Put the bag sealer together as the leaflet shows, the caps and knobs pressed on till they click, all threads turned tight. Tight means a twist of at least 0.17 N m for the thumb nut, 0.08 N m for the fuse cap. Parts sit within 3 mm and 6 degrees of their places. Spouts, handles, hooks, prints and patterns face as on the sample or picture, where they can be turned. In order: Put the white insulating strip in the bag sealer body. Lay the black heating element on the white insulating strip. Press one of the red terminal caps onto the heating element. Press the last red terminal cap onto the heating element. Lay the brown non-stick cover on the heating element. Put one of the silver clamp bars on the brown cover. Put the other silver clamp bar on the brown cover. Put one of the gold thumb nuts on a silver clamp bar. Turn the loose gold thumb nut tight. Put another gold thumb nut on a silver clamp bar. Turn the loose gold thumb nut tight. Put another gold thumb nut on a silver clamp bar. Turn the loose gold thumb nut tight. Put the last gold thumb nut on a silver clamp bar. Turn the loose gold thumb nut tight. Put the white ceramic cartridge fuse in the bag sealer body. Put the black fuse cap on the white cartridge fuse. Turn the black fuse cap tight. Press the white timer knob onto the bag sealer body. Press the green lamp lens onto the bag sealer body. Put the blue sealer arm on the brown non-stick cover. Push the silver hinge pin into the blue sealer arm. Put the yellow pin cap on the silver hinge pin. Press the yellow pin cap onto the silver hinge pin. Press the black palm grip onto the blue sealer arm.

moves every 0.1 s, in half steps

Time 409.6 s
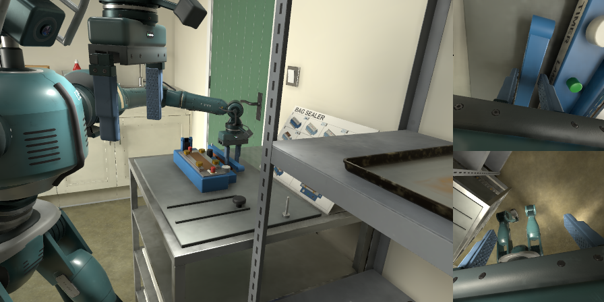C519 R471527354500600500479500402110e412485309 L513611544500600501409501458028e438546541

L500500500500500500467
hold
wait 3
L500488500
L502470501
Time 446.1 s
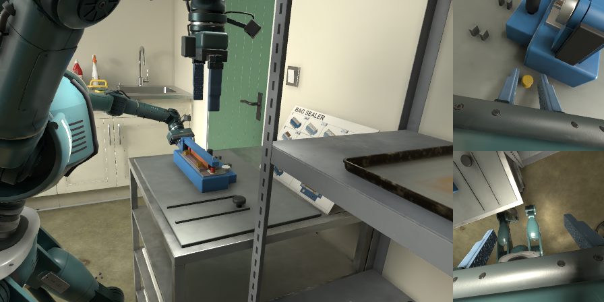C519 R491527404500600500531500405110e462485335 L469615571549564441422500437028e397556548

hold
hold
hold
hold
L500488500e500486506
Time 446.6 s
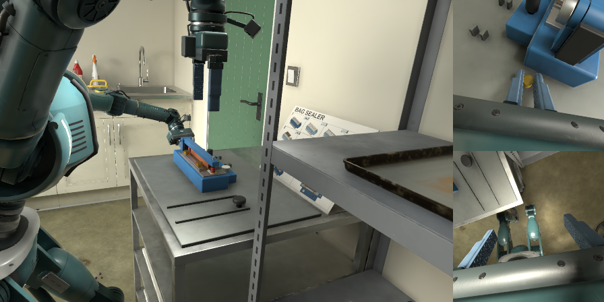C519 R491527404500600500531500405110e462485335 L469615571549564441422500437017e397556548

L499470502
L499444502
L498422499500502500500
L498406499501504498500
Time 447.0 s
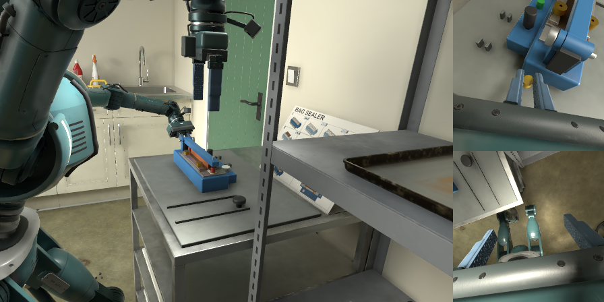C519 R491527404500600500531500405110e462485335 L469604571548564441422501437017e393550550

L497402497504506498500
L492418493514510496500
L491442489522518496500
L489462488527522494500
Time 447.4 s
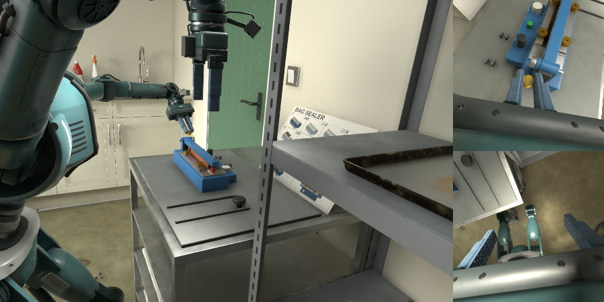C519 R491527404500600500531500405110e462485335 L468586570545569444417508444017e386543551

L489476488527524494500
L489484488527524494500
L491490489528524492500
L491494489529522494500
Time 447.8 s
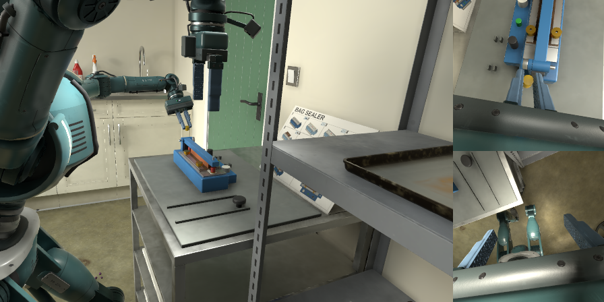C519 R491527404500600500531500405110e462485335 L466582567540578452410523463017e382541551

L489496488529522494500
L488498490528522492500
L489500491527522494500
L491500489528524495500
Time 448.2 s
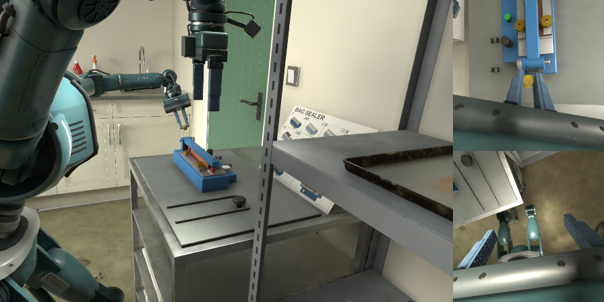C519 R491527404500600500531500405110e462485335 L463582565536585463407533484017e376541551

L491500489529524494500
L491502489528522492500
L491504489527522494500
L492504491528524495500
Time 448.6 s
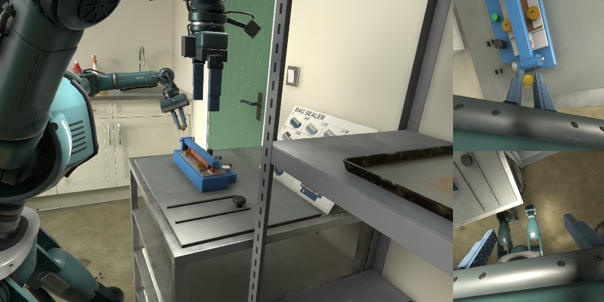C519 R491527404500600500531500405110e462485335 L461582563535590476408538509017e371540550

L492502491529524494500
L492502491528522492500
L489502491528522492500
L491502489528522492500
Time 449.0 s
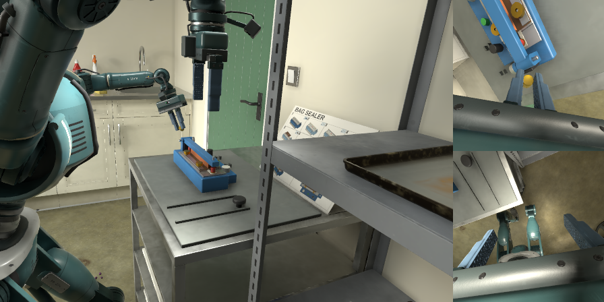C519 R491527404500600500531500405110e462485335 L460582561537592490414538533017e366541550

L492502491528522495500
L492502491528524495500
L492502491529524494500
L494504489528522492500
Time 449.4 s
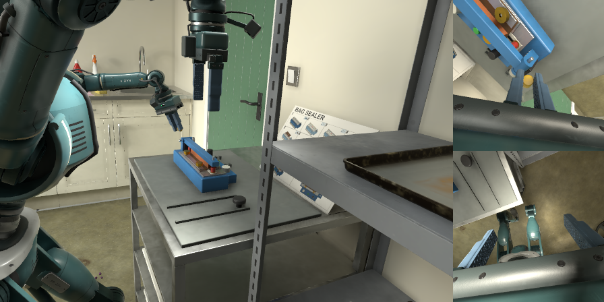C519 R491527404500600500531500405110e462485335 L458583559541591503423533555017e361541548

L494504489528522492500
L492506491527522494500
L492506491528524495500
L494508489529524494500
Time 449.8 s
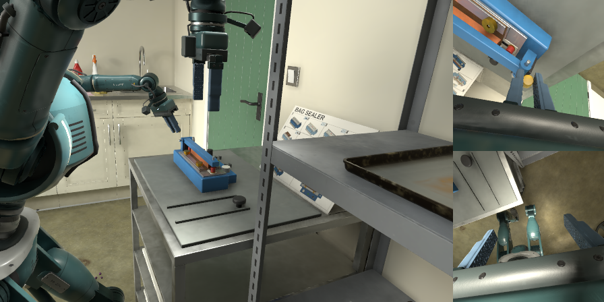C519 R491527404500600500531500405110e462485335 L456584556547587514436523573017e355541546

L494510489528522492500e472508489
Re499504502 L494514489528522492500e472510489
L494518489527522494500
L495524490525520495500
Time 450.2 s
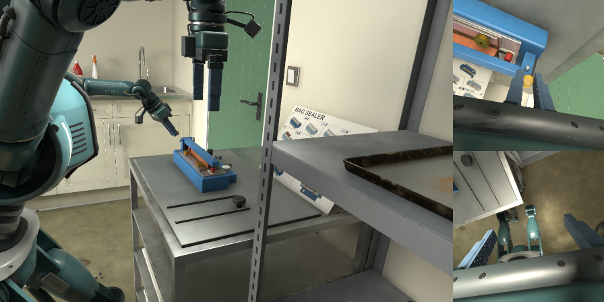C519 R491527404500600500531500405110e462485336 L455586554555580524450509586017e350542544

L494534492520516496500
L497534495511510496500
L498530499504504498500
L500518500
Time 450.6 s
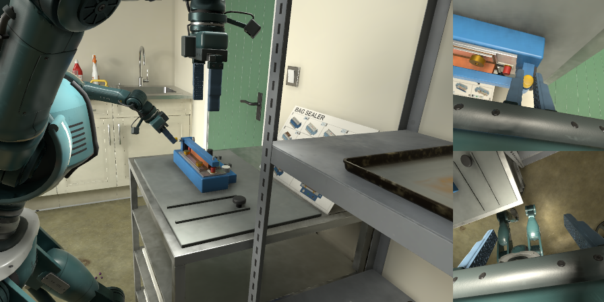C519 R491527404500600500531500405110e462485336 L454593553559576527458501591017e347542543

hold
hold
hold
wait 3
L506500502503500500500
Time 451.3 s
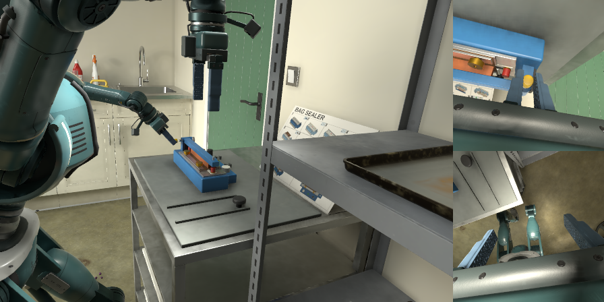C519 R491527404500600500531500405110e462485336 L454594553558577527457501590017e347542543

L509500505
L509500505502500501500
L506500505
L507500504
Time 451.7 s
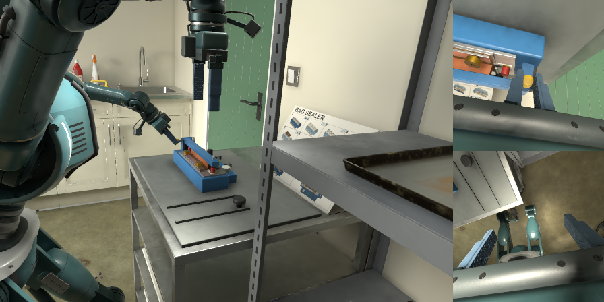C519 R491527404500600500531500405110e462485336 L456594554558576528457499591017e349542544

L510500504
L512498505
L509500505500500500510
L504500501500500500508
